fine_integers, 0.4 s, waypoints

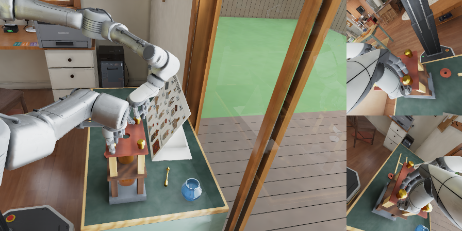R 512 -182 283, 1 -1 -100, 10 100 -1, 31, tips 15 27 134, 26 74 136, 7 74 135, -11 44 65. L 607 -38 285, 1 1 -100, 91 42 1, 32, tips 15 -26 134, 25 -75 135, 7 -74 135, -11 -45 64. Base. Camera 518 -844 866, 23 79 -57, 97 -21 9
51169,-18161,28326,1514,31284,-139,3125,1464,2659,13397,2632,7403,13567,677,7405,13504,-1086,4410,6453,60750,-3834,28544,-16918,-26467,-221,3249,1455,-2593,13376,2543,-7503,13517,684,-7420,13498,-1102,-4453,6395,0,0,0

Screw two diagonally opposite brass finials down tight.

51064,-17895,28547,-12325,28832,-61,3070,1464,2759,13397,2560,7408,13569,674,7493,13506,-1084,4377,7144,60818,-3647,28474,-3691,-31257,-74,3135,1455,-2693,13376,2593,-7447,13541,682,-7417,13550,-1101,-4317,7131,-4,1,-4
